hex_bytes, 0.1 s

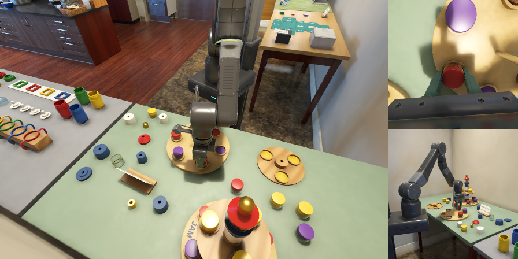R 14 580 403, 0 100 0, 20 0 98, 40. Base. Camera 626, -2 72 70, 100 3 0

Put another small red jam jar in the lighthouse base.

7FC7FD8008007F3800BB9800800800
